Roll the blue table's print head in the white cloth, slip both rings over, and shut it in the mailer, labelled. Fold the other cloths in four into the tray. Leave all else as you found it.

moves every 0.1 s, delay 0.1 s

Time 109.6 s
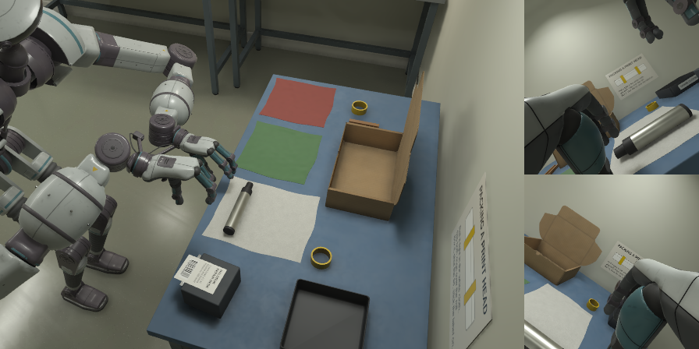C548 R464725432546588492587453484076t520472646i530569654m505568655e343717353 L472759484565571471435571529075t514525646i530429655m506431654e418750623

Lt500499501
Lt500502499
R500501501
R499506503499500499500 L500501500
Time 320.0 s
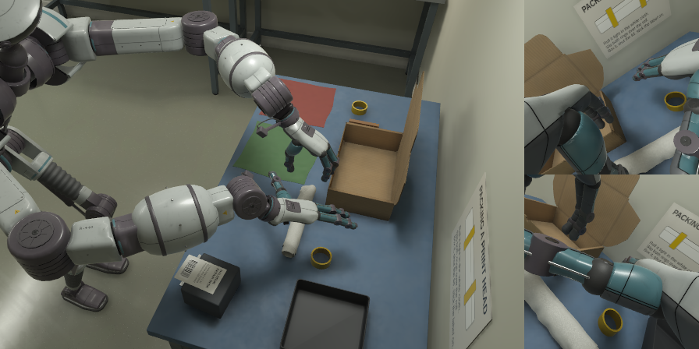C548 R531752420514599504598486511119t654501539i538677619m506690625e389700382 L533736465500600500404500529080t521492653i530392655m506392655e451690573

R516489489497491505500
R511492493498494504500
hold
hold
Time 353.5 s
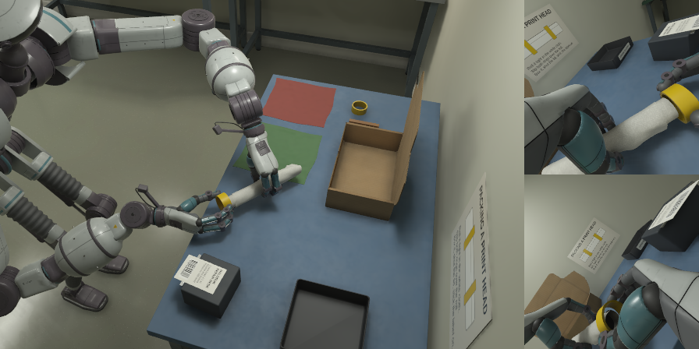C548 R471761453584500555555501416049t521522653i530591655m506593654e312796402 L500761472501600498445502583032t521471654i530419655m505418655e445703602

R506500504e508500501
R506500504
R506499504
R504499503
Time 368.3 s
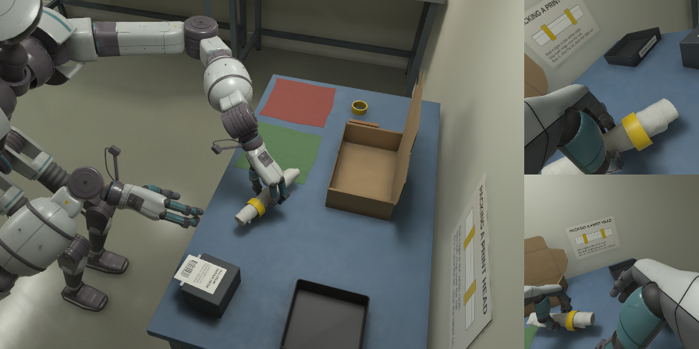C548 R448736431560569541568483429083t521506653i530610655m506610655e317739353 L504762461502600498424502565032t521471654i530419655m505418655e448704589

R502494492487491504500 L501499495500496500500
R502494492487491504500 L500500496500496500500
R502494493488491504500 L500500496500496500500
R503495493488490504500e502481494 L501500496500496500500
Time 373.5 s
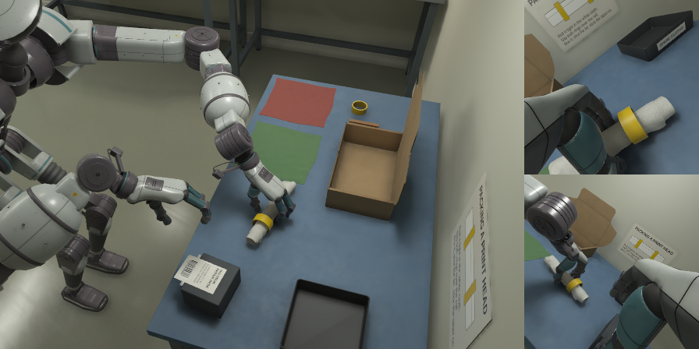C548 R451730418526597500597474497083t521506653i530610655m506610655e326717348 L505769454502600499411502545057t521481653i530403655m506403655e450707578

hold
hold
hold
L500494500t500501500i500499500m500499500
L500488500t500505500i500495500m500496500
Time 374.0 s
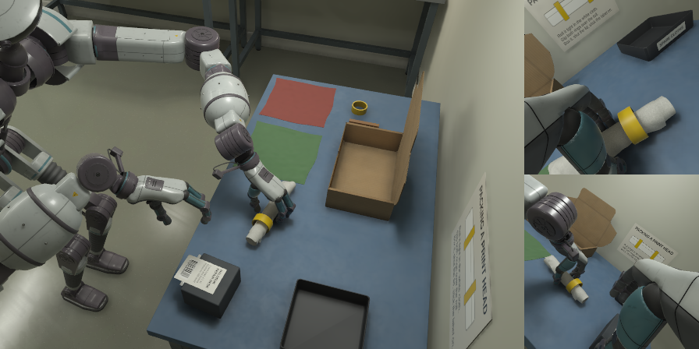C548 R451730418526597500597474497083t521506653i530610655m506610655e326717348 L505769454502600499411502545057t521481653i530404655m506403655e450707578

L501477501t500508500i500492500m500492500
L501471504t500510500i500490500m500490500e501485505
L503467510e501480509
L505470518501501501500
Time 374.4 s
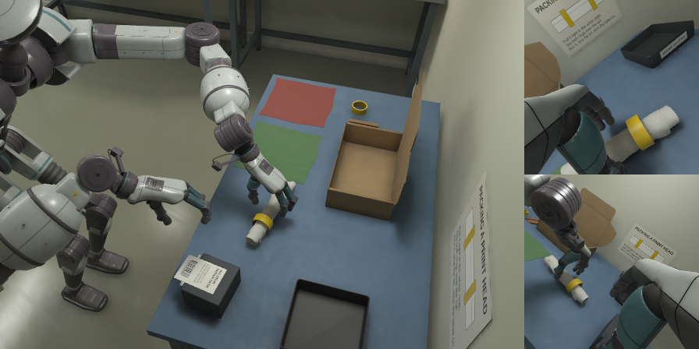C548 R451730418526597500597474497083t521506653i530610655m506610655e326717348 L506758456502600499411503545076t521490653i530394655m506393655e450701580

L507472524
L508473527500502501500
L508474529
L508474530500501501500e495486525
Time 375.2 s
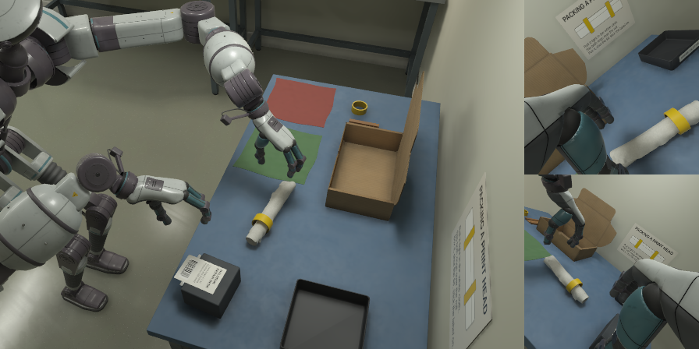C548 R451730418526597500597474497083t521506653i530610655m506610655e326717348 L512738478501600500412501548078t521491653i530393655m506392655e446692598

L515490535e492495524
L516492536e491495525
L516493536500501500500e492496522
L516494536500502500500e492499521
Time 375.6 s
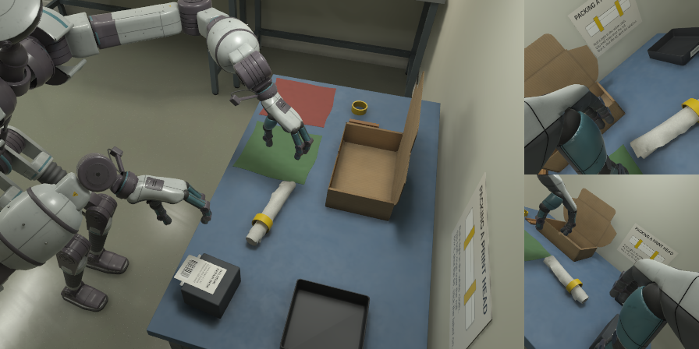C548 R451730418526597500597474497083t521506653i530610655m506610655e327717348 L518735492501600500413501550078t521491653i530393655m506392655e443691608

L516492536e491498521
L516492535500501500500
R500500500 L515493535500501500500
L514494531
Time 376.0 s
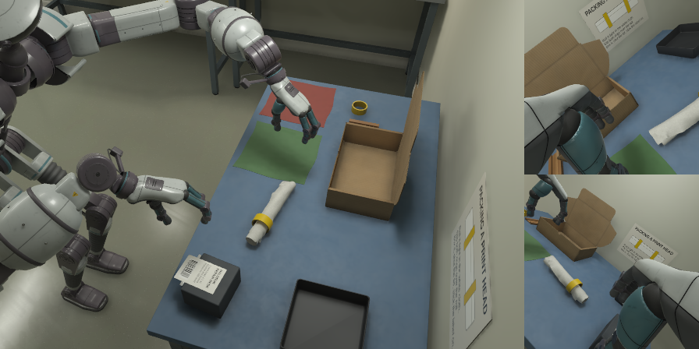C548 R451730418526597500597474497083t521506653i530610655m506610655e326717348 L524732506501600499414501552078t521491653i530393655m506392655e440691616

L511495525500501500500
L508497516
L504499508
hold
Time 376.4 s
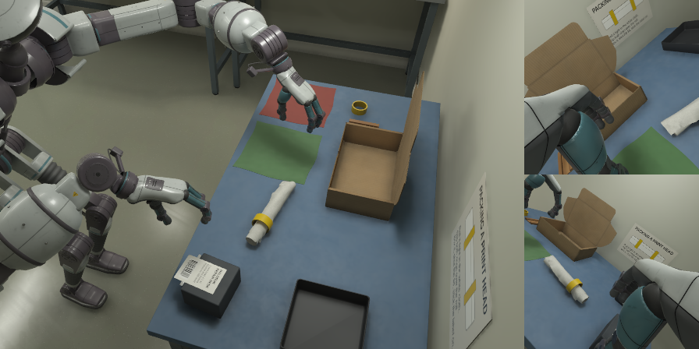C548 R451730418526597500597474497083t521506653i530610655m506610655e326717348 L528730514501600499415501552078t521491653i530393655m506392655e438691619

hold
hold
B501501500
B503505500
B505511500
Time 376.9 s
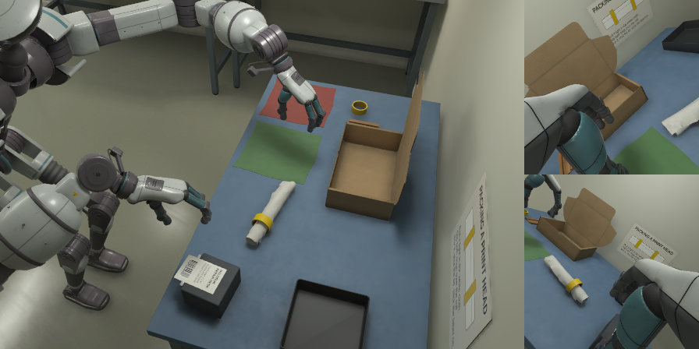C548 R451729418526597500597474497083t521506653i530610655m506610655e327717348 L528730514501600500415501552078t521491653i530393655m506392655e438691620

B508517500
B511522500
B514527499
B516531499
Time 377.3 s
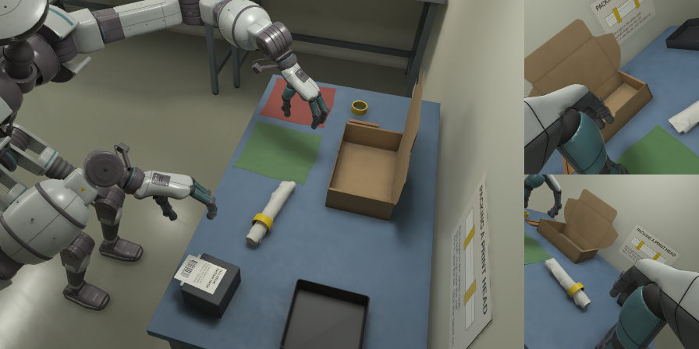C548 R456729424526597500597474497083t521506653i530610655m506610655e333717355 L533730520501600500415501552078t521491653i530393655m506392655e445691626

B518535499
B519537500
B520539500
B520539500
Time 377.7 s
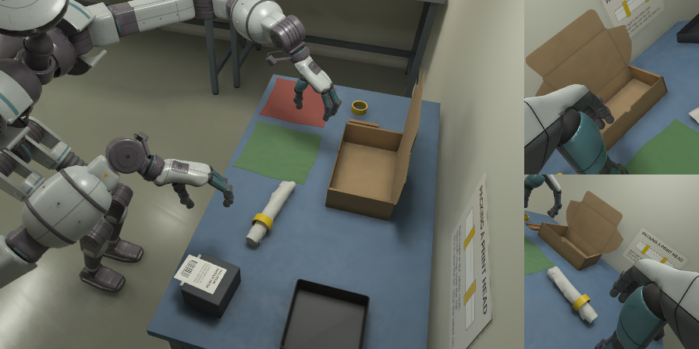C548 R467730435526597500597474497083t521506653i530610655m506610655e344717366 L544730530501600500415501552078t521491653i530393655m506392655e456691638

B520539499
B519538499
B518536499
B516533500
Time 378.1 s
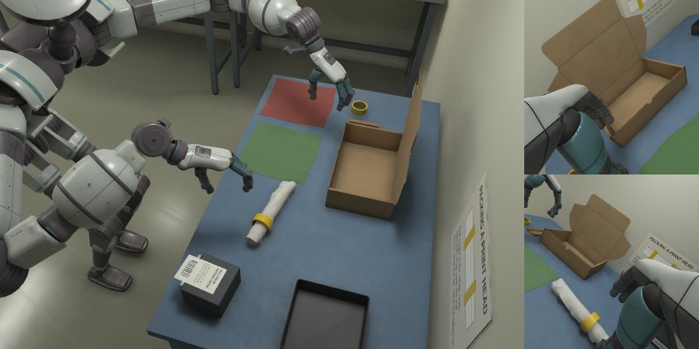C548 R479730447526597499597474496083t521506653i530610655m506610655e356717379 L556730543501600499415501553078t521491653i530393655m506392655e468691650

B514529500
B512525500
B510519500
L499499499 B507514500
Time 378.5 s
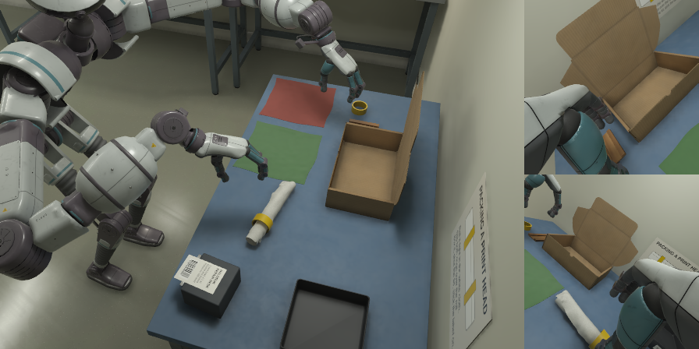C548 R488730456525597499597475496083t521506653i530610655m506610655e364717387 L565730552500600499415501553078t521491653i530393655m506392655e476691658

B504508500
hold
hold
hold
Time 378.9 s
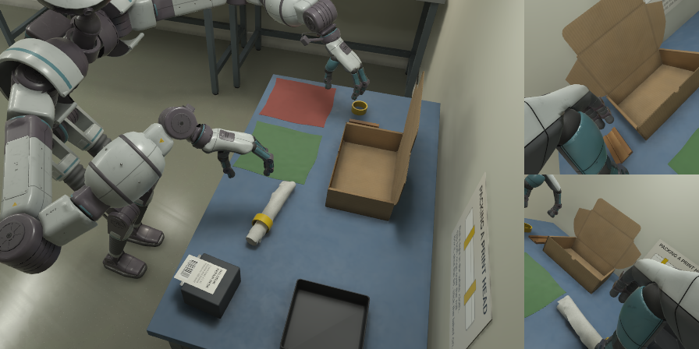C548 R490730459525597499597475496083t521506653i530610655m506610655e365717389 L567730554500600499415501553078t521491653i530393655m506392655e478691660

hold
hold
hold
hold
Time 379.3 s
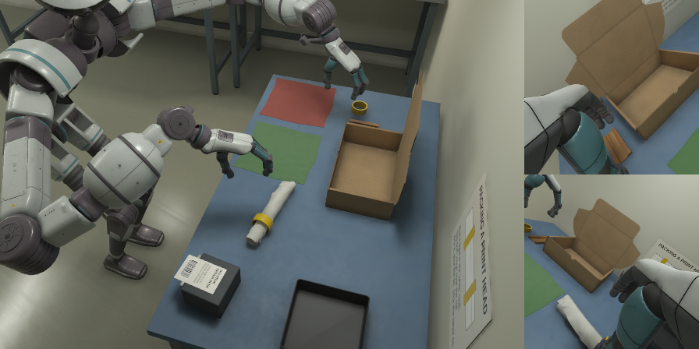C548 R490730458526597499597474496083t521506653i530610655m506610655e365717389 L567730554501600499415501553078t521491653i530393655m506392655e478691660

hold
R502503499500502501500t500501500i500499500m500499500 L504501504500501500500t500501500i500499500m500499500
R506507498501504503500t500505500i500496500m500495500 L509503510t500502500i500498500
R512513497501508505500i500495500 L517507519500503500500
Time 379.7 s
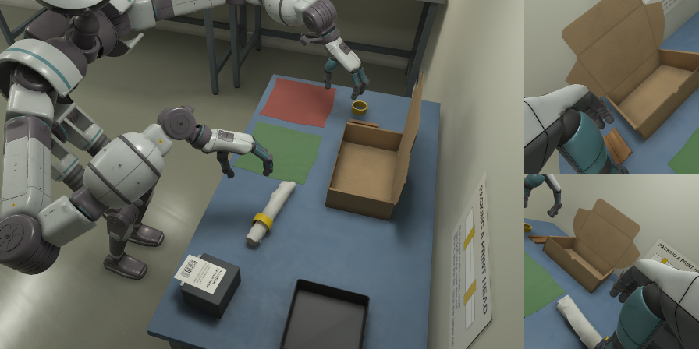C548 R490730458525597499597475495082t521507653i530609655m506609655e367717389 L568730555501600500415501553079t521492653i530392655m506392655e477691660

R516517496501511506500t500504500i500496500m500496500 L523510525500504500500
R518520496501513507500t500502500m500499500 L527511530500505500500
R519521495501514508500t500499500m500499500 L528511531500505500500e499504502
R519521495501514508500t500501500i500499500 L528512531500505500500
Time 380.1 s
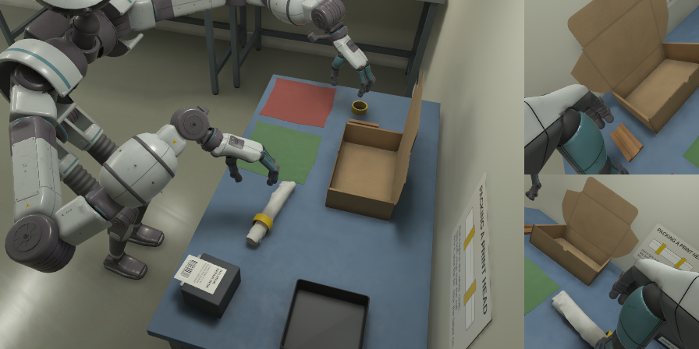C548 R496737456516599499597484480073t521511653i529605655m506605655e377721393 L577734565500600500419500558082t521493653i530391655m506392655e477694661

R518522495501513508500t500505500i500496500m500497500 L527514530500504500500
R516522495501512506500t500501500i500499500m500499500 L524521526500504500500
R513522496501510505500m500501500e517506509 L521527521500504500500
R510521498500507503500 L517533515500504500500
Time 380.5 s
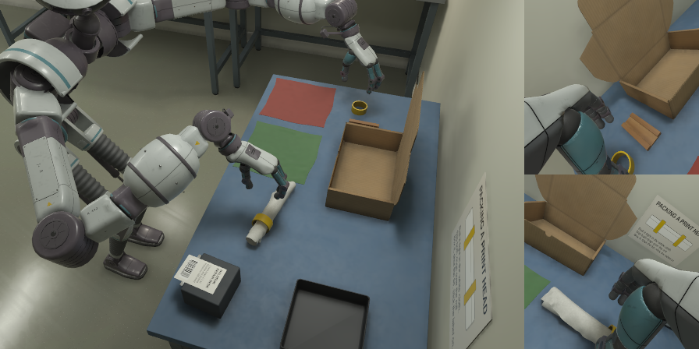C548 R502746455505600499593495463069t521513653i529603655m506603655e387725398 L587741576500600500422500563082t521493653i530391655m506392655e477698660

R508519499500505502500m500501500 L513533511500503499500
R505515500500504501500 L509528508501502499500
R503510499500503501500 L506519506e502504497
R501504500 L503508503500501500500
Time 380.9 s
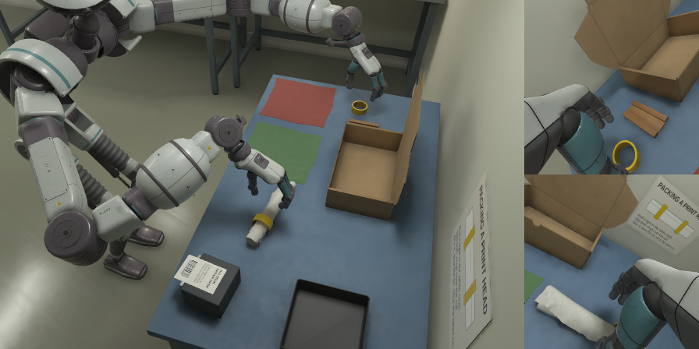C548 R505753454502600499590498456071t521512653i529603655m506604655e389727400 L592753581500600500425500566082t521493653i530391655m506392655e478703658

R500501500
hold
R500500500
hold
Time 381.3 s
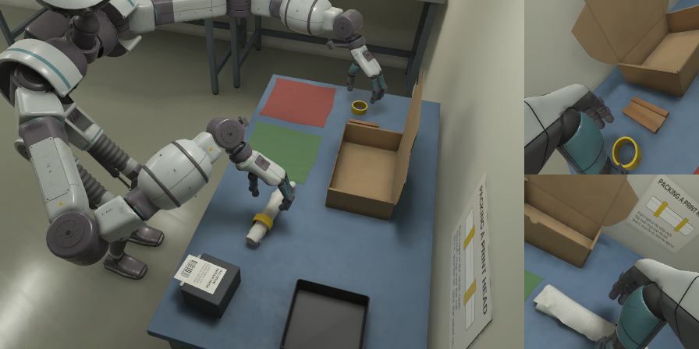C548 R505754454502600499590498456071t521512653i529604655m506604655e389727400 L593754581500600500426500567082t521493653i530391655m506392655e478703658

L501501500
L500504499
L499508499
L499512499
L499516499
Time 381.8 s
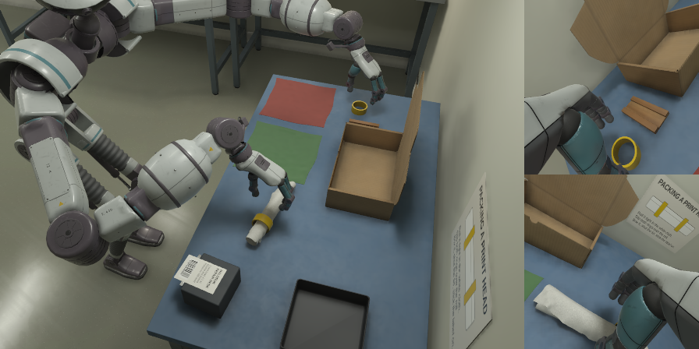C548 R505754454502600499590498456071t521512653i529604655m506604655e389727400 L592756581500600500426500567082t521493653i530391655m506392655e478704658

L499518498
L499519498
L500518499
L499519499
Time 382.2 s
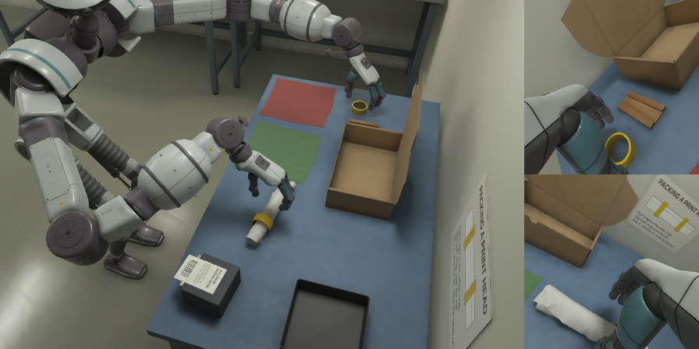C548 R505754454502600499590498456071t521512653i529603655m506604655e389727400 L592763580500600500426500567082t521493653i530391655m506392655e478707657

L499518500
L500514500
L501510500
L500506500
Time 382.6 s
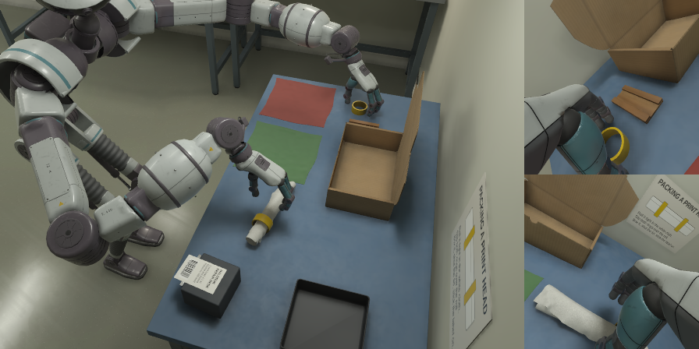C548 R505754454502600499590498456071t521512653i529604655m506604655e389727400 L592769580500600500426500567082t521493653i530391655m506392655e478710657

hold
Lm500499500
L500501500
hold
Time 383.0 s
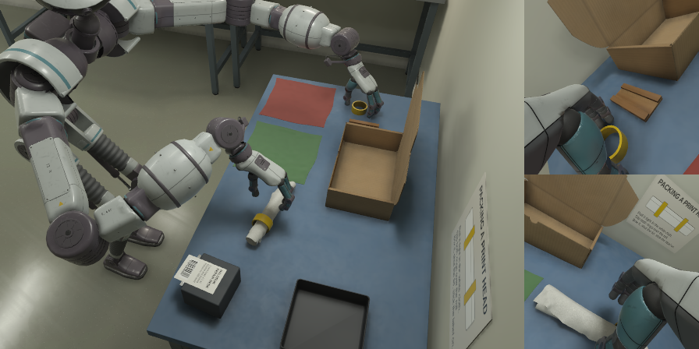C548 R505754454502600499590498456071t521512653i529604655m506604655e389727400 L592770580500600500426500567082t521493653i530391655m506391655e478710657

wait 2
Lt500497500i500503500m500503500
Lt500494500i500506500m500507500
Lt500491500i500509500m500510500
Lt500489500i500510500m500512500
Lt500490500i500511500m500512500
Lt500490500i500511500m500512500
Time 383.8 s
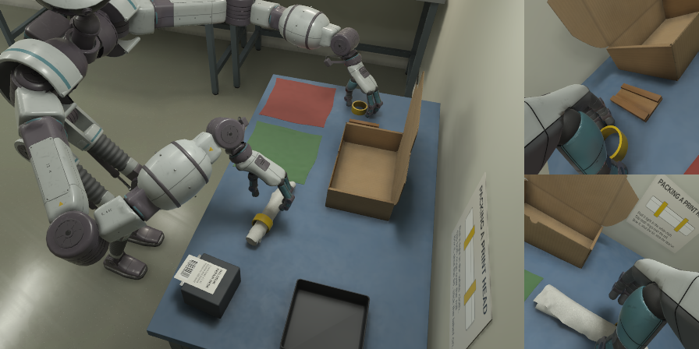C548 R505754454502600499590498456071t521512653i529603655m506604655e389727400 L592770580500600500426500567061t521484654i530402655m506403655e478710657

Lt500491500i500511500m500505500
Lt500503500i500502500m500499500
Lt500497499i500502499m500502499
Lt501492499i500504499m500504499
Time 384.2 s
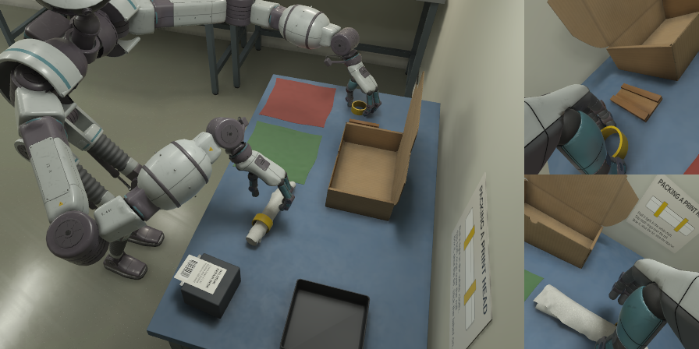C548 R505754454502600499590498456071t521512653i529603655m506604655e389727400 L592770580500600500426500567053t521482654i530408655m506408655e478710657

Lt501487498i500507499m500505499
hold
Lt501487499i500509499m500506499
hold
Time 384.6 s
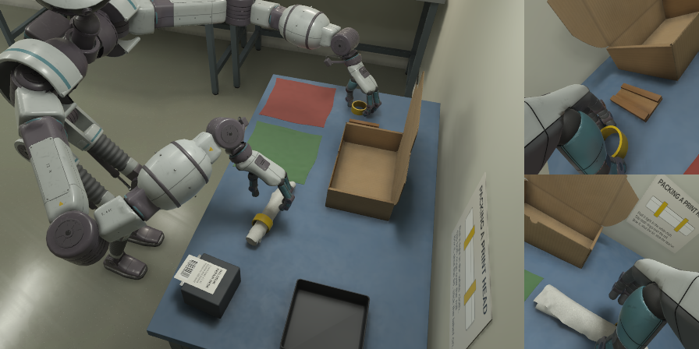C548 R505754454502600499590498456071t521512653i529603655m506604655e389727400 L592770580500600500426500567050t522480653i530409655m505409655e478710657

hold
hold
L500498500
L500495500e500494501
L500490500
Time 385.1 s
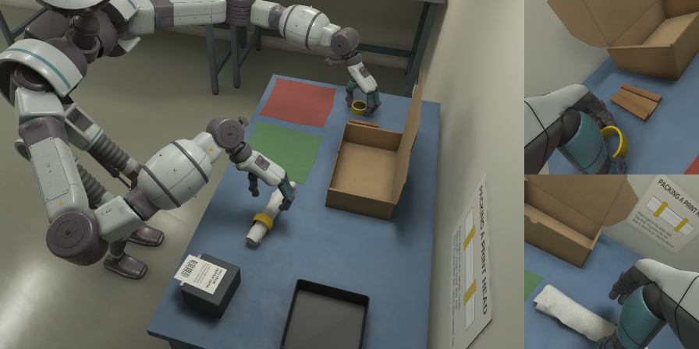C548 R505754454502600499590498456071t521512653i529603655m506604655e389727400 L592770580500600500426500567050t522480654i530409655m505410655e478710657

L500485500
L500483500
L500481500
L500482500
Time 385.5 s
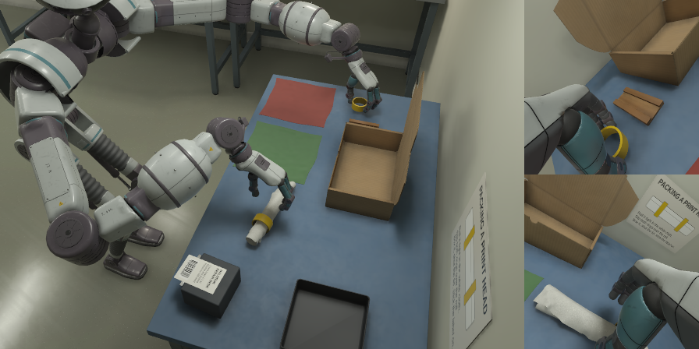C548 R505754454502600499590498456071t521512653i529603655m506604655e389727400 L592764580500600500426500567050t522480654i530409655m505410655e478707657

L500484500
L500488500
L500491499
hold
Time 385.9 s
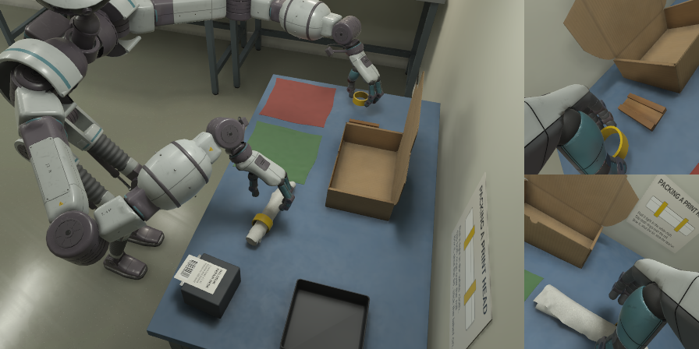C548 R505754454502600499590498456071t521512653i529604655m506604655e389727400 L592759580500600500426500567050t522480654i530409655m505410655e478705658

L500498500
hold
hold
R500501500 L498493499
R501502500 L495485498t500487498
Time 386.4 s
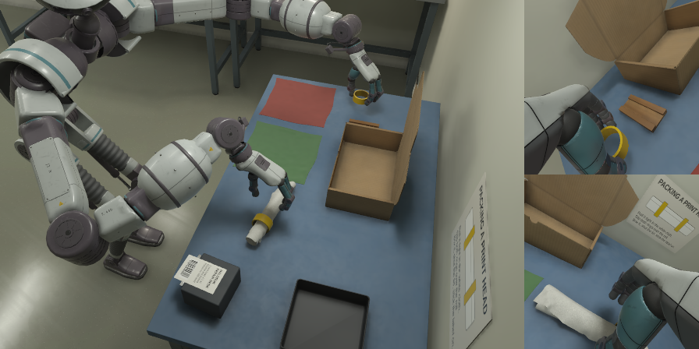C548 R505754454502600499590498456071t521512653i529603655m506604655e389727400 L592758580500600500426500567050t522480654i530409655m505410655e478705658

R501503501 L489473496e497485509
R500504501 L484468495499498500500
R500504501 L480467494496496500500
R500504500 L476474493494493501500
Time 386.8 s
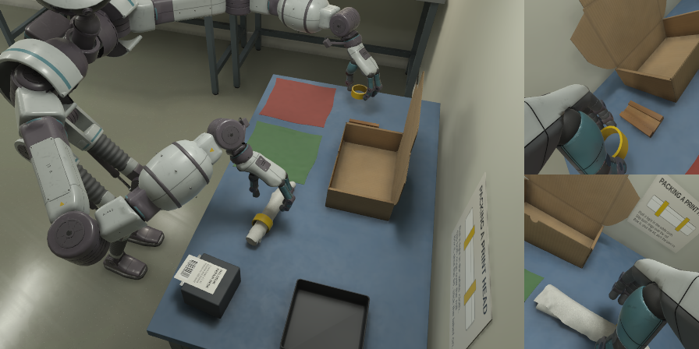C548 R506755454502600499590498456071t521512653i529604655m506604655e389728400 L587747578500600499424501565050t522480653i530409655m505410655e476699663

R501504501 L474483492491490501500
R501505501 L472489490489488502500
R500505500 L471493490487488502500
R500505499 L470493490487488502500
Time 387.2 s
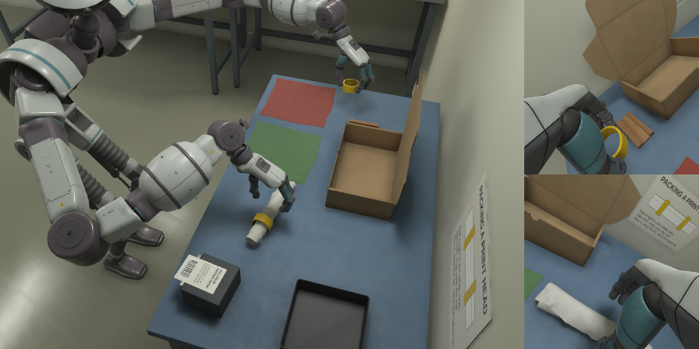C548 R506757455502600499590498456071t521512653i529604655m506604655e389729401 L577740574500599486416507554050t522480653i530409655m505410655e470700673

R500504499 L470494491487487501500e481499526
R500504500 L470494490488487501500e482499523
R499504500 L470494490488487502500
R500504500 L469494489487487502500
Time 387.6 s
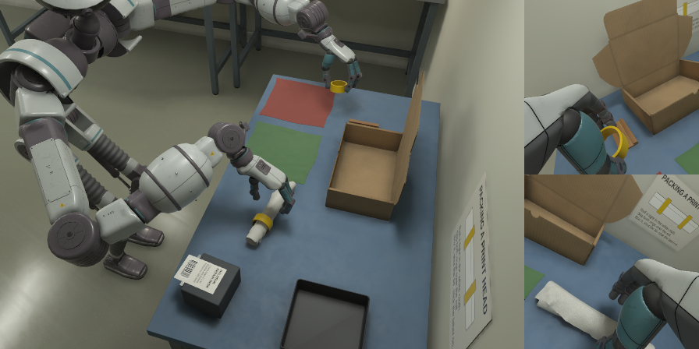C548 R506759454502600499590498456071t521512653i529604655m506604655e389729401 L565738570503595470408514536050t521480653i530409655m505410655e462700682

R500505500 L470495490487487502500
R500505501 L469495490487487502500
R500504500 L470494490488487502500
R500504500 L469494489488487502500
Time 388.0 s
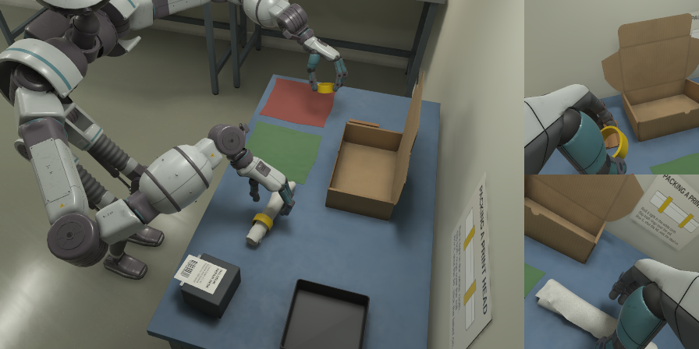C548 R506761454502600499590498456071t521512653i529604655m506604655e388730401 L553735565508589454403517515050t521480653i530409655m505410655e456702689

R500504500 L469495489488487502500
R500505500 L469495489487487501500e490504509
R500505500 L469495489488487501500
R500504500 L470495489488488502500
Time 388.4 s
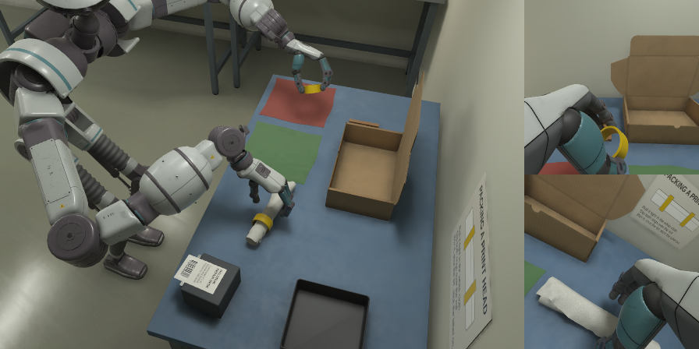C548 R506762454502600499590498456071t521512653i529604655m506604655e388731401 L541732560517580442402517494050t521480653i530409655m505410655e452704692

R500505500 L470499488487489502500
R500505500 L471503489486490501500
R500506500 L472510489485493500500
R500506500 L474516489484496499500
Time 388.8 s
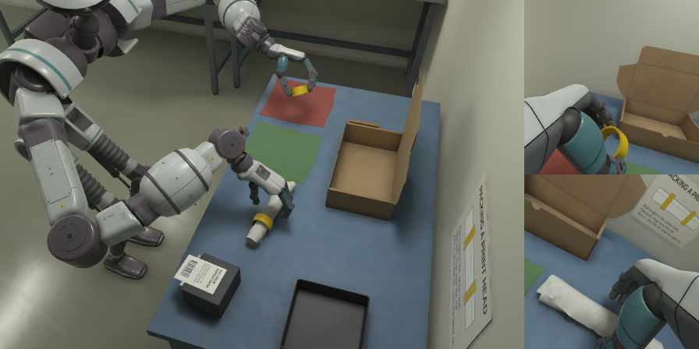C548 R506764454502600499590498456071t521512653i529604655m506604655e388732401 L529731555526569432404513477050t521480653i530409655m505410655e449709694

R500507500e499499499 L475522489483498498500
R500507500 L475523489482498497500e488522505
R500506500 L475523489482498497500e489524502
R500506500 L475524488482499498500e489528500
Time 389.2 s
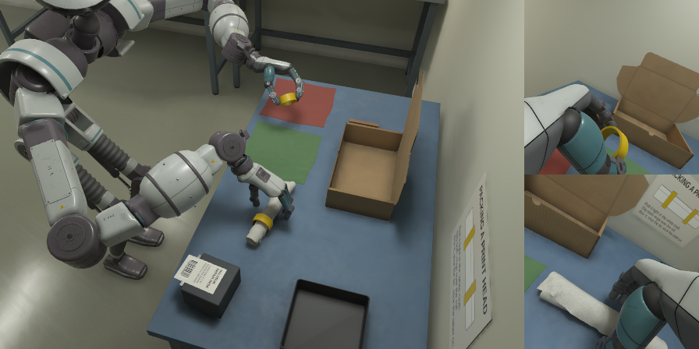C548 R506767454502600499590498456071t521512653i529604655m506604655e387732401 L519739550530550419405510470050t521480653i530410655m505410655e445718696

R500506500 L475524488482499498500e489532498
R500507500 L475525488482499497500e488536496
R500507501 L475524488481498497500e488540493
R500506500 L476523488482498497500e486544491
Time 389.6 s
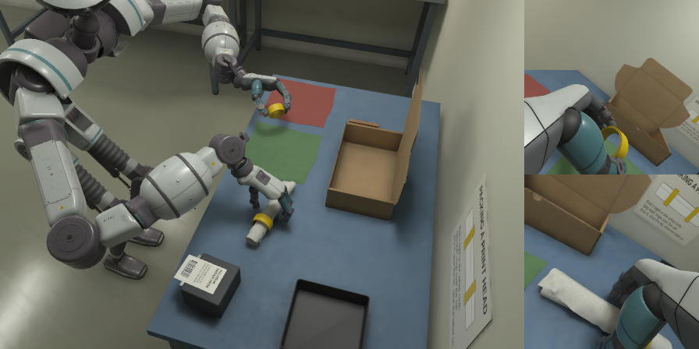C548 R506769454502600499590498456071t521512653i529604655m506604655e387733401 L510747545533528410406506467050t521480653i530410655m505410655e440732694

R500505500 L480519489485499498500e480549490
R500503500 L486514492489499498500e473551490
R500503500 L490511494492499499500e469550490
R500503500 L490510496492499499500e467548489
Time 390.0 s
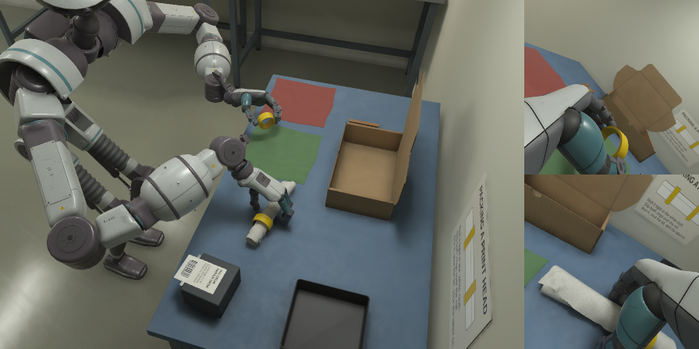C548 R506771454502600499590498456071t521512653i529604655m506604655e386734401 L502753541535510407406502465050t521480653i530410655m505410655e431751690

R500503500 L490510495492499499500e467545488
R500503500 L492509496493499499500e469539488
R500504500 L496505498e479525491
R500504500500500500500 L499503500e490511496
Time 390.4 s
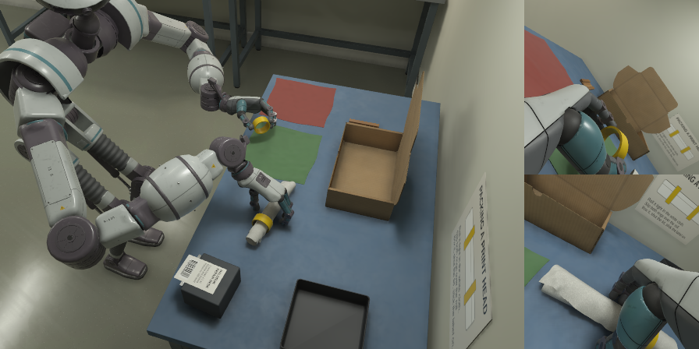C548 R506771454502600499590498456071t521512653i529604655m506604655e387734401 L499756540536501407407500464050t521480653i530410655m505410655e419765686

Le498502499
R500503500
Rt501499500
hold
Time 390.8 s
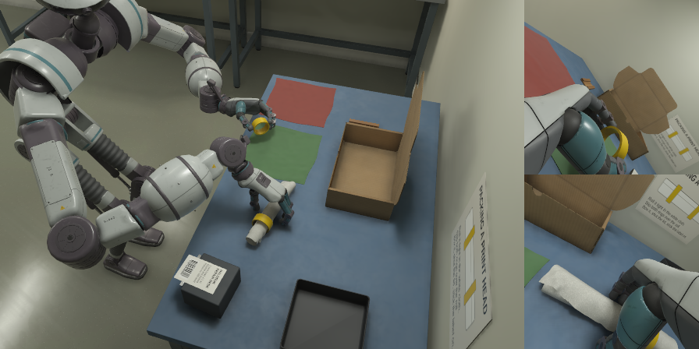C548 R506772454501600499590499456072t521512653i529604655m506604655e387734401 L499756540536500407407500464050t521480653i530410655m505410655e419766686

hold
hold
R500502500
hold
R499501500
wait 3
Rt500503500i500497500m500496500
Rt500507500i500493500m500493500
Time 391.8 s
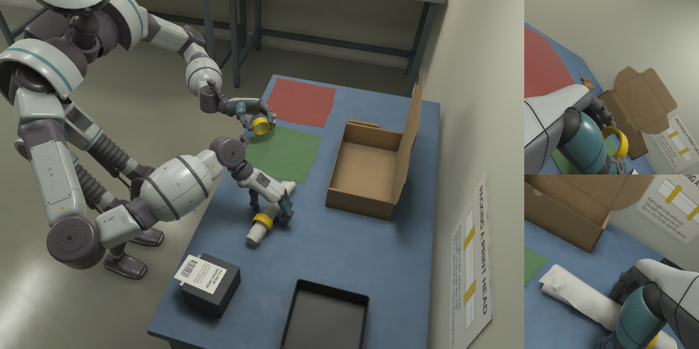C548 R506771454501600499590498456071t522512653i529603655m506604655e386734401 L499756540536500407407500464050t521480653i530410655m505410655e419766686

Rt500510500i500490500m500490500
Rt500512500i500489500m500489500
Rt500511500i500489500m500489500
Rt500510500i500489500m500489500
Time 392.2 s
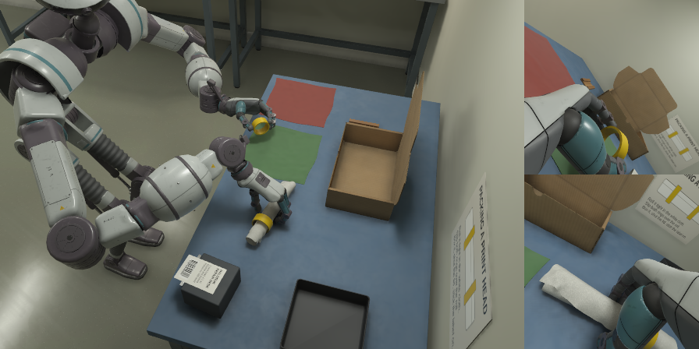C548 R505771454501600499590498456048t521522653i529590655m506590655e386734401 L499756540536500407407500464050t521480653i530410655m505410655e419766686

Rt500510500i500489500m500489500
R501502500t500511500i500494500m500495500
Rt500511500i500494500m500495500
Rt501510498i500492498m500496499
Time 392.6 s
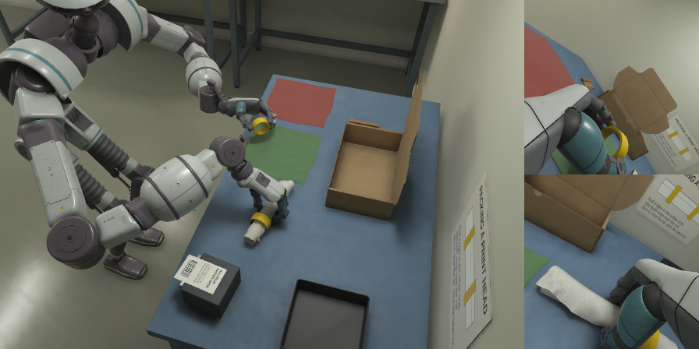C548 R505771455501600499590499456033t521529654i529582655m506582655e386734401 L498756540536500407407500464050t521480653i530410655m505410655e419766686

Rt502521494i500484495m500491497 Li499508498m501506498
Rt503529492i500479494m500488496
Rt503529492
Rt503531491i500480494
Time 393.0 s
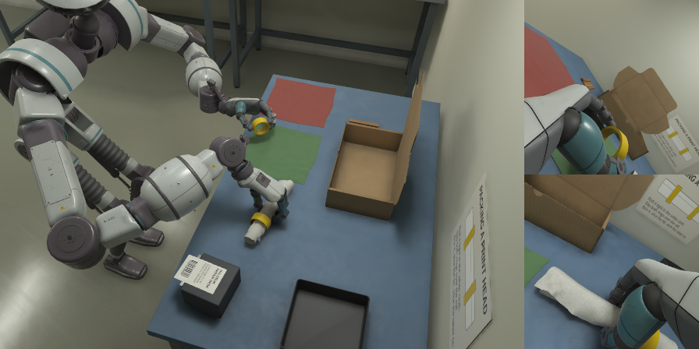C548 R506771455501600499590499456031t521528654i530580655m506580655e387734401 L499756540536500407407500464050t521481653i530410654m506410654e419766686

Rt503530492
Rt503529492i499481494
Rt503528492i499482494
Rt502527493
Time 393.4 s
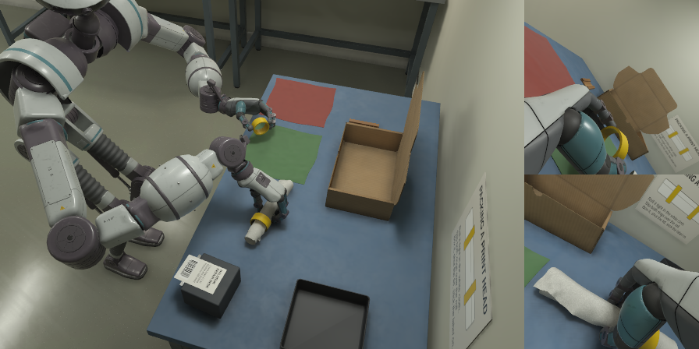C548 R506771455501600499590499456031t521528654i529580655m506580655e387734401 L499756540536500407407500464050t521481653i530410654m506410654e419766686

Ri500483495m501490497
hold
Rt503526494
hold
